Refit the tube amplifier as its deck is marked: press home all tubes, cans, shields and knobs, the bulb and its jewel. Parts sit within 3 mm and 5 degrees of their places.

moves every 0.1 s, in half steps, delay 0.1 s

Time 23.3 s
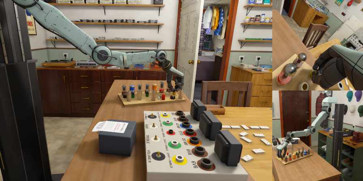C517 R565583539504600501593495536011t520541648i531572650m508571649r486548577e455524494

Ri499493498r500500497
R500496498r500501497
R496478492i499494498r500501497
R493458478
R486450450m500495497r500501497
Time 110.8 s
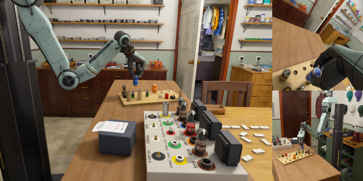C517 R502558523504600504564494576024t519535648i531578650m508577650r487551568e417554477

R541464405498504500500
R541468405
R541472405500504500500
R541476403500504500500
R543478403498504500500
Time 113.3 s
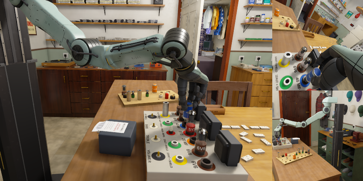C517 R550562410503600504575495566023t520534648i531577650m507576649r487551568e455516426

hold
hold
hold
R500500502
hold
R500500502
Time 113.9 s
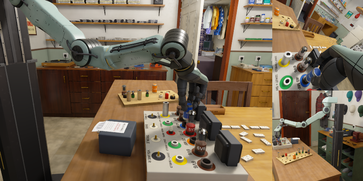C517 R550562410504600504575495566023t520534648i531577650m507576649r487551568e455516426

Ri498492498m501495499
R500500500
hold
R500500498500500502500
R502502496504500508500
R502504496506500510500
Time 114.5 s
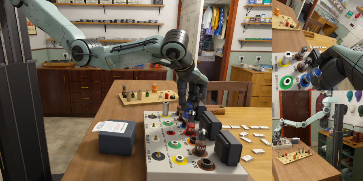C517 R550562410503600504575495566024t520534648i531577650m508577649r487551568e455516426

R502504498
R500508500
R500514502
R500518500
R500518498
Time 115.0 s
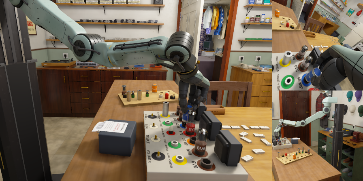C517 R551564410499600507575496566023t520535648i531577650m508577649r487551568e457511425

R500520498
hold
hold
hold
R496496502
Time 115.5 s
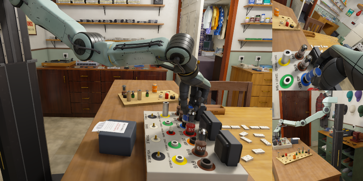C517 R551565409500600506575496566023t520535648i531578650m508577649r487551568e458510424

R496480502
R500480502
hold
hold
hold
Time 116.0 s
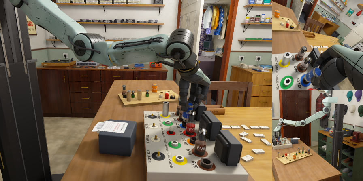C517 R551562410499600506575497566024t520534649i531578650m508577649r487551568e457511425

R500502500494500492500
R498504502489500484500
R496508504
R498512502498500496500
R500518500
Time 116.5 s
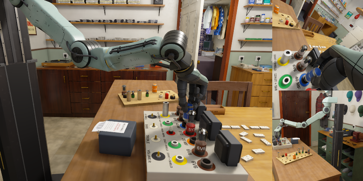C517 R551563410506600502575494566024t520534649i531578650m508577649r487551568e454518427

R500522500
R500518500
R498512502
hold
R500508502
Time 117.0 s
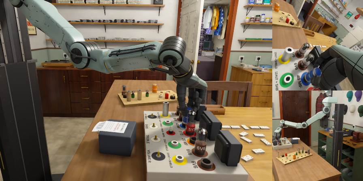C517 R551567410507600502575494566024t520534649i531577650m508577649r487551568e453519427

hold
hold
R500516502t502517495i499490497m499494497
R500524502t503529490i498485495m499488495r500500501
R500534500t504536486i497481493m499485494
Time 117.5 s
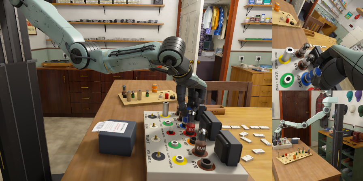C517 R551567410507600501575494566023t520534648i531577650m508576649r487551568e453519427

R502542500
R504542502t504536486i497483494r500500499
R504540502
R504530502
R504520502
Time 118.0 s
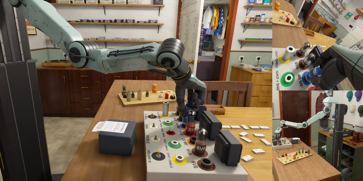C517 R550568410508600501575493566021t520536648i531577649m507575648r487551568e453518427

R504516504
R504512504
hold
hold
R504508502t501519494i499491497m500493497
R504504502t500501500i500500501m500499500
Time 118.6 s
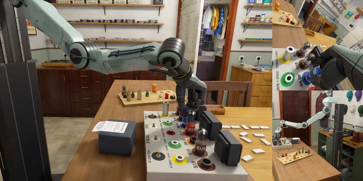C517 R550568410507600501575494566021t520536648i531577649m507575648r487551567e453519427

R504500502t500499500i500501500m500501500
R502492502
R500472502t500501500i500501500m500502500
R500450508t500501499i500502500
R495442536500502500500t500498499i500505500m500505500r500500501
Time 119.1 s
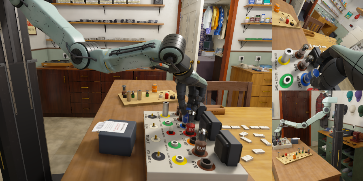C517 R551564410506600501575494566027t520531649i531579650m507576649r487551567e453519427

R490450570500504502500t499494500i500507500m500508501r500498506
R489466592500504502500m500508501r500499506
R489478602502504502500m501505501r500499507
R487488604502506502500r500499506
R485494605r500499505
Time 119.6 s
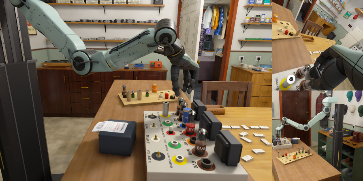C517 R548553432506600501578494563040t519527649i531586650m508586650r487550575e451527437

R485498605500504500500r500499503
R487500604502504500500
R487502604502504502500r500500501
R487504602502504502500
R487506602500504500500
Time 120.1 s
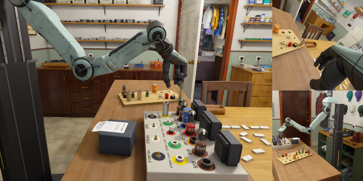C517 R544553461505600501580495559041t519526649i531586650m508586650r487548579e446536453

R487506604500504500500
R487508604502504500500
R487510604502504502500
R487510602502504502500
R487510602502504500500
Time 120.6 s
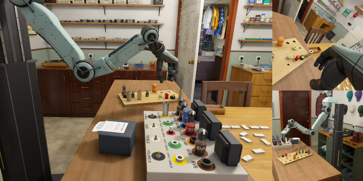C517 R541555490505600502583495556041t519526649i531586650m508586650r487549580e441541467

R487514602500504500500
R487514602500504500500
R487516602502504500500
R487516600502506500500
R487518600
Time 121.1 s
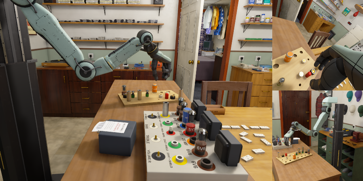C517 R537559518504600502585495552041t519526649i531586650m508586650r487549580e438543480

R487522600502504500500
R487526598502506498500
R487528592500506498500
R490530572
R494530546502502500500
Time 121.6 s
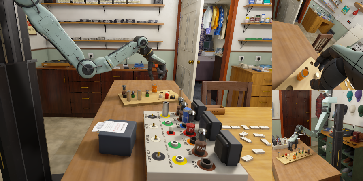C517 R534566545505600502588495547041t519526649i531586650m508586650r487549580e435542492

R497518520
hold
hold
R500500500
hold
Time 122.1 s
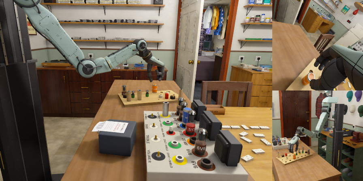C517 R533569549505600502588495547041t519526649i531586650m508586650r487549580e434542494

R500512500t500503500i500497500m500497500
R500532498t500505500i500496500m500495500
R500544496i500496500m500495500
R500540496t500504500i500496500m500495500
R500528498t500504500i500496500m500495500
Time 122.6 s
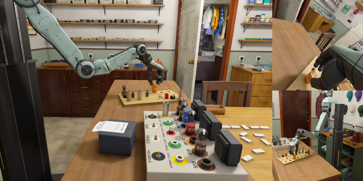C517 R534576549504600502588495547032t520531649i531582650m508581650r487549580e432543493

R500516500t500504500i500496500m500495500
R500506500t500499500i500496500m500495500
Ri500496500m500501500
Ri500498500m500501500
Rt500507499m500497499r500500499
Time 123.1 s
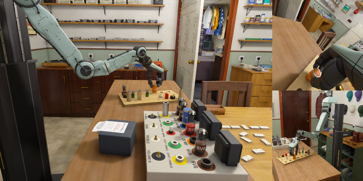C517 R534579549505600503588495547027t519531649i531577650m508577650r487549580e432544493

Rt501512498i499498499m499494498r500500496
Rt501508499m500496499
Rt501508498m500496498r500500496
Rt500509498i499496499m500495498r500500497
Rr500500497
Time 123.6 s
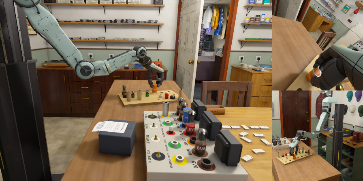C517 R534579549505600502588495547025t520533649i531578650m508576650r487549575e431544493

Rr500501497
Rr500501497
R498498498r500501497
hold
Rr500501497
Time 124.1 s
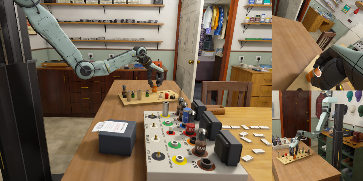C517 R533579549505600502588495547024t520533649i530577650m508576650r487550570e431544493

hold
hold
R500474498
R500448492
R503432470500506500500t500510498m500494498r500501500
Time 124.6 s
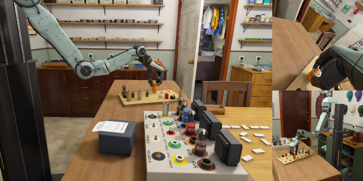C517 R533575548505600503588494547024t520533649i530577650m508576650r487551568e432544493

R506428444500512500500t500509498
R507432424500514500500t500511497i500495499
R507444412500516502500t500512497m499493498
R509454408498518502500t501514496i499494498
R509458406498518502500
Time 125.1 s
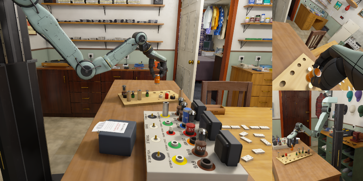C517 R535558530505600503593494536024t519534648i531577650m508576650r487552568e434543488

R509462404500516502500t501513497
R511466400500516500500
R511470396498516500500t500511498i500495499
R509472398498516502500t501512497i500494499m500493497
R511474400498516502500t501513497
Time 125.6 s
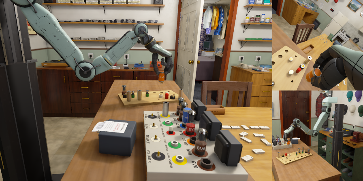C517 R538548503505600502598494520024t519534649i531577650m508576650r487552568e438543479

R511476400498516500500
R511478398498516500500
R509480398500516500500
R511482398500516500500
R511484398498516500500
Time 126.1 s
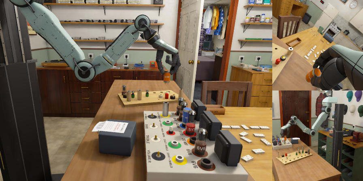C517 R541542474505600501600495505024t519533649i531577650m508576650r487552568e441541469

R511484398498516500500
R509484398498516500500
R509488396500516500500
R511490396500516500500
R511492396498514500500
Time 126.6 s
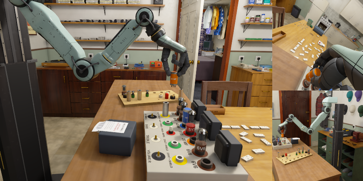C517 R544538445505600500599495490024t519534649i531577650m508576650r487552568e445538457

R511494398498516500500
R511496398500516500500
R509498398500516498500
R509502396498518498500
R511506396498518500500
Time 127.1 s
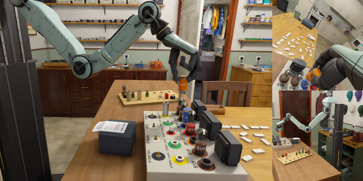C517 R546537416505600500597495475024t519534649i531577650m508576650r487552568e448532445

R511510398498518500500
R509518400498518498500
R509532406498520498500
R509546414498520498500
R506568442498512500500
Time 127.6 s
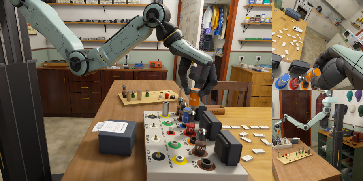C517 R549543389504600498591495458024t519534649i531577650m508576650r487552568e449527434

R503584472
R502578492498502498500
R500558502
R500532504
hold
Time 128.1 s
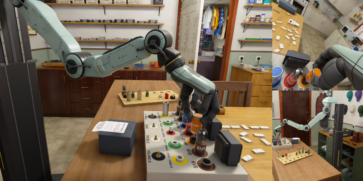C517 R550561382504600498589495455024t519534649i531577650m508576650r487552568e446529432

hold
hold
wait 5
R500504502
R498512502
R498518500
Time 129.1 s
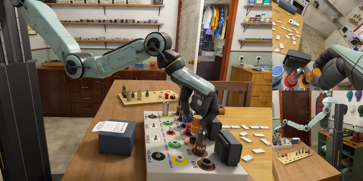C517 R550562383505600497589495455024t519534649i531577650m508576650r487552568e445530433

R498518500
R500516500
R500514498
R500508498
hold
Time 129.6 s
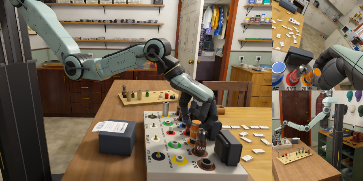C517 R550566382505600497589495455024t519534649i531577650m508576650r487552568e444531433

hold
R500512500t502523493i498489497m500489496r500500501
R500520500t504535487i497483494m499483493
R498530500t504536486
R500540500t504537486i497482493m499481492r500500499
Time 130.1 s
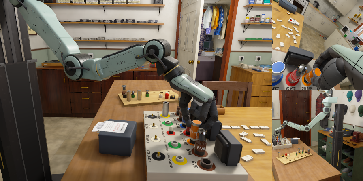C517 R550567382505600497589494455022t519534648i531576650m508575650r487552568e444531433

R500540500i497482494
hold
R502528500
R502518500
R502514500
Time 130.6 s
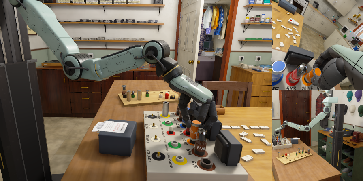C517 R549567382506600497589493455021t519535648i531576649m508575650r487552567e444531433

R502510502
hold
hold
R502506502t502520494i499491497m500491496
R502502502t500501500i500500501m500499500
R502498502t500499500i500501500m500501500
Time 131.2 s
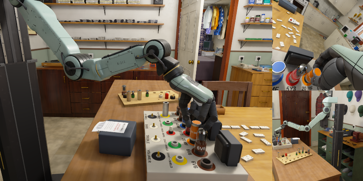C517 R550567382505600497589494455022t519534648i531576650m508575650r487552567e444531433

R500492502
R500470502t500500499i500501499m500501499
R496448508i500501500
R483444537500498500500t500496500i500505500m500504500r500500501
R468452567500496500500t500494500i500507500m500508500r500498505
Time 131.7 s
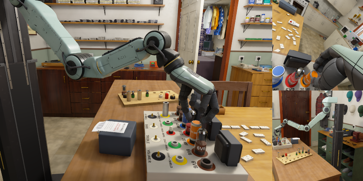C517 R549559384505600497589494455026t519532648i531578650m508577649r487552567e445530433

R461468585500494502500t500496500i499505500r500497508
R459480595502494502500r500497508
R457488597502494502500r500499506
R457494597m501501500r500500504
R457498597502496502500
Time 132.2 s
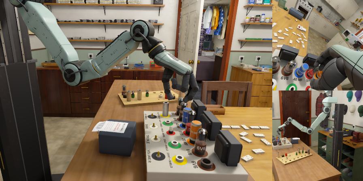C517 R538552409506600497591494459038t519527648i530584650m508584649r487548577e438540444

R457500599502494502500r500500502
R457500599500494502500
R457502599500494502500
R457504599502496502500
R457506599502496502500
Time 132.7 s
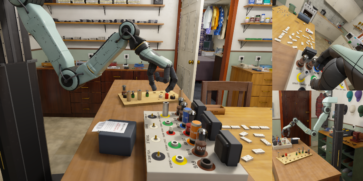C517 R526551435506600497593494464038t519527648i530584650m509585649r487548580e428549457

R455508600502494502500
R457508599502494502500
R457508599502496502500
R457510599500496502500
R457510597500494502500
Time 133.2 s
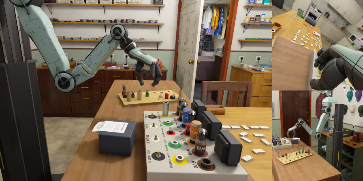C517 R514553463505600498594494467038t519527648i530584650m509585649r487548580e418554468

R457510595
R457512595502496502500
R457514597502494502500
R459512597502494500500
R457514595
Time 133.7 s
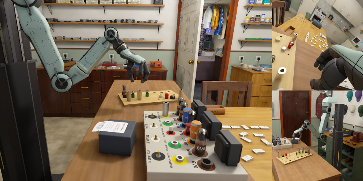C517 R502556490505600498596494472038t519527648i530584650m509585649r487548580e408557475

R457516595500496502500
R459518595500494502500
R459518595502494502500
R459520595502494502500
R459524593502494500500
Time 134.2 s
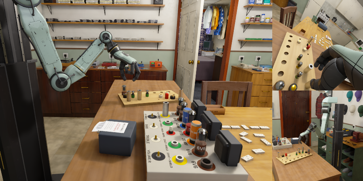C517 R491561516505600498597495476038t519527648i530584650m509585649r487548580e402558481

R461526587502494500500
R470530567
R481528545502496502500
R491518520
hold
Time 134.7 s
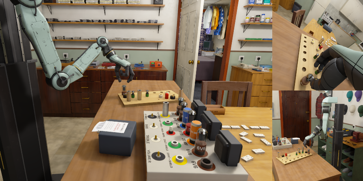C517 R482568535505600499598495480038t519527648i530584650m509585649r487548580e398558485

R500500500500500500500
hold
hold
hold
hold
R500500498
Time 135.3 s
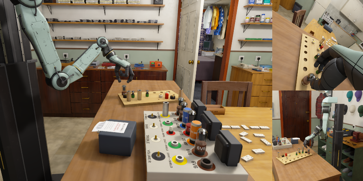C517 R482568535505600499598495480038t519527648i530584650m509585649r487548580e398558485

R500500498
R500500498
hold
hold
R500522498i500499500m500499500
R500542498t501504500i500496500m500496500
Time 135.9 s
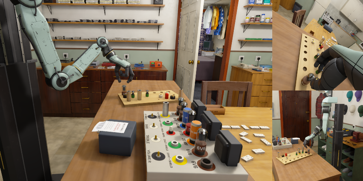C517 R482568535505600499598495480038t519527648i530584650m509585649r487548580e398558485

R500544498
R498534498i500496500m500496500
R498522500t500503500i500496500m500496500
R500510500i500496500m500496500
Ri500496500m500496500
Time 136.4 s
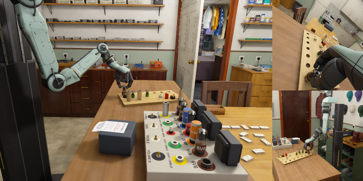C517 R482578535505600499598495480029t520531648i530579650m509580649r487548580e394559482

Rt500503500i500496500m500496500
R500500500t500500501i500501500m500496500
Rt500498500i500501500m500496500
Rt500502500i500498500m499500500
Rt501508498i500495499m499499499r500500498
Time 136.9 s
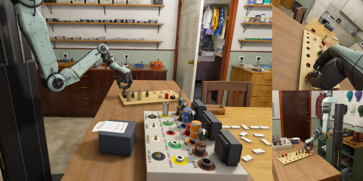C517 R482578535505600499598495480025t519532649i531577650m509574650r487548580e394559481

Rt501510498m500499499r500500496
Rt500507499m500498499
Rt500508499i499495499m500497499r500500496
Rt501509498m500496499r500500497
Rt501510498i499494499m500495499r500500497
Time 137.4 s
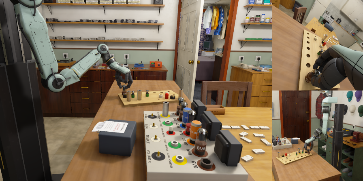C517 R482578535505600499598495480022t519534649i531575650m508575649r487548576e394559481

Rt501511497i499493498m500494498r500501497
Rr500501497
R500498500r500501497
R500476498t502512497r500501497
R502450492
